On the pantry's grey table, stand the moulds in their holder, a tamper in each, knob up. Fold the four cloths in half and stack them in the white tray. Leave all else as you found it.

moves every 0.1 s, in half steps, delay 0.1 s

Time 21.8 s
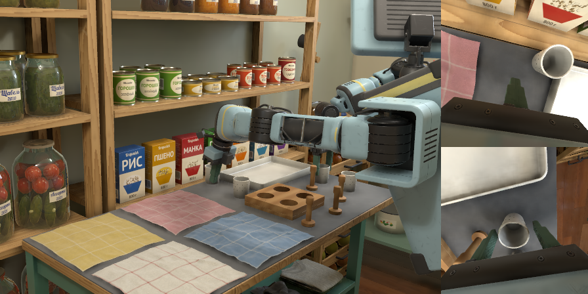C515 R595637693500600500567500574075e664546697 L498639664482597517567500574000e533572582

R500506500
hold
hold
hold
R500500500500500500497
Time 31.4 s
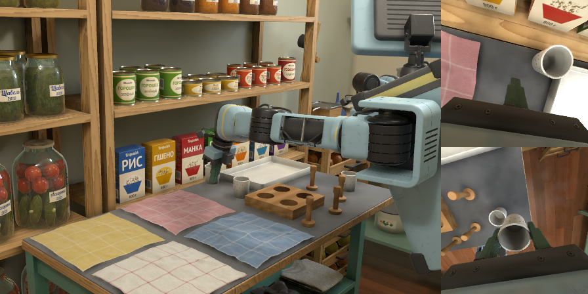C515 R621608680501600500567500575055e691578698 L498639664482597517567500574000e533572582

R416504457e410470513
R416504459e410472507
R416504459e410470500
R416504457e410480494
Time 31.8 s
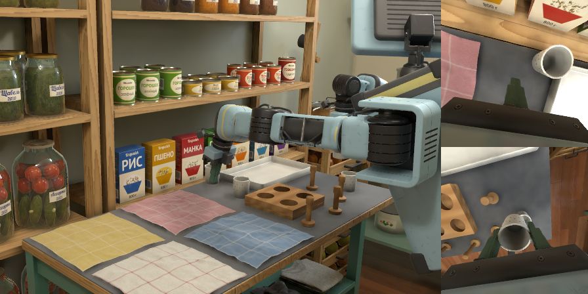C515 R602609671501600500567500574055e670572700 L498639664482597517567500574000e533572582

R416504457e410494488
R416506457
R416504459
R416504459
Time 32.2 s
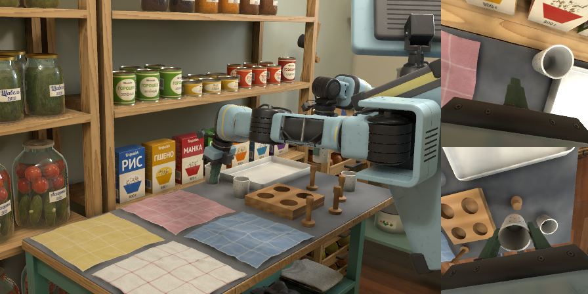C515 R583610661501600500567500574055e649571695 L498639664482597517567500574000e533572582

R416506457
R416504457
R418506458
R426516462e435496457
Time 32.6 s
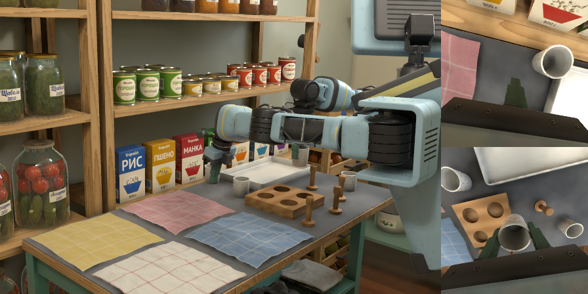C515 R564611652501600500567500574055e631571686 L498639664482597517567500574000e533571582

R436528467
R459540481
R481550491
R496550499
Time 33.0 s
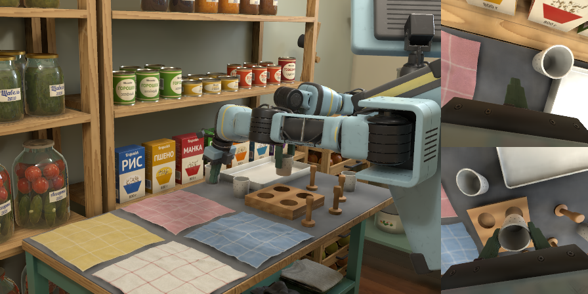C515 R554620647500600500567500574055e623574680 L498639664482597517567499574000e533572582

R500544500
R502532499
R500518500
R500508500
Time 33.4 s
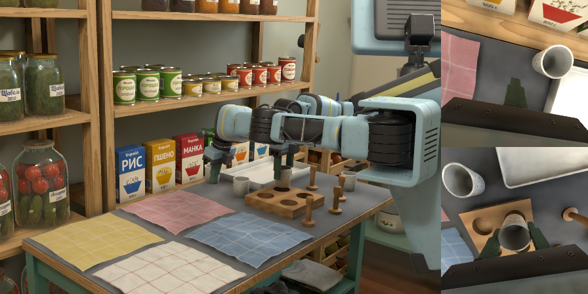C515 R554627647500600500567500574055e623578680 L498639664482597517567499574000e533571582

hold
hold
R500500500
R501502502
R499506502
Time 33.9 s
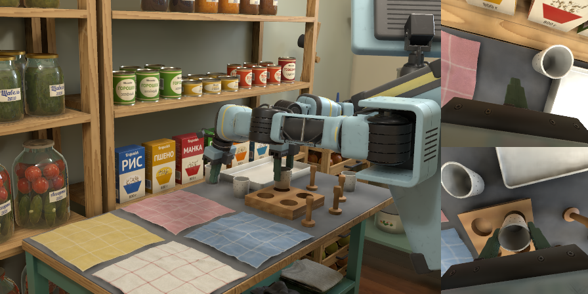C515 R554628647500600500567500574055e623579680 L498639664482597517567499574000e533571582

R499510502
R501514502
R500516500
R500518500
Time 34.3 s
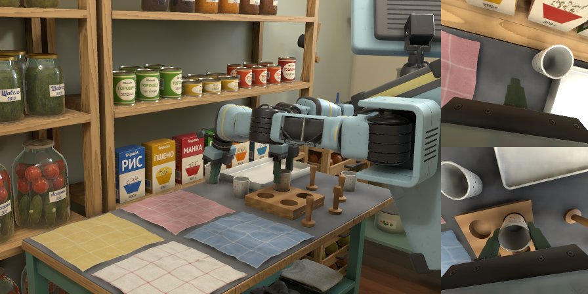C515 R554631648500600500567500574055e624580679 L498639664482597517567499574000e533572582

R500518500
R500516500
R500512500
R500508500
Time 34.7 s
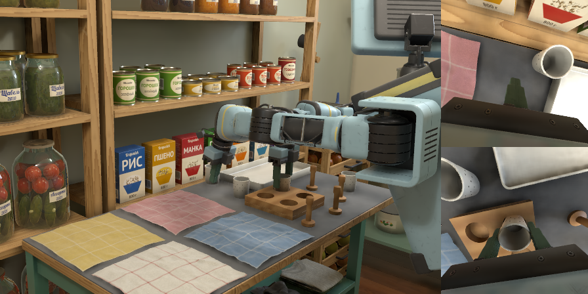C515 R554634648500600500567500574055e624582679 L498639664482597517567499574000e533572582

hold
hold
R500500500
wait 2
R500502500
R500506500500500500519
hold
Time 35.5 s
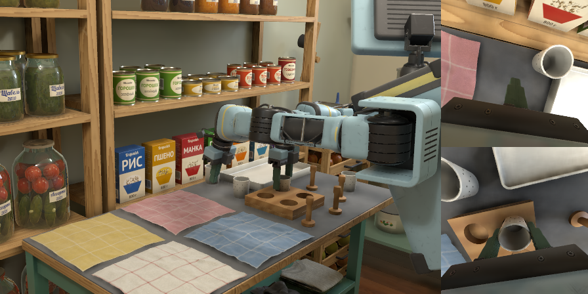C515 R554635648500600500567500574059e624583679 L498639664482597517567499574000e533571582

hold
hold
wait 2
R500494500 L500498500
R500486500 L500494500500500500509
